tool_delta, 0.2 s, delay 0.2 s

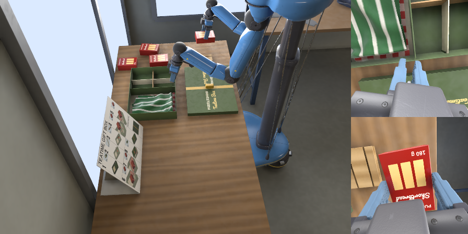R 150 1273 1902, -17 99 0, -10 -2 99, 82. L -68 1254 1425, -20 98 5, 26 0 97, 16. Base. Camera 1397, -3 75 67, 100 4 0

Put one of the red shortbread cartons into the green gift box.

R502499485498502500490 L500500500 B500500500
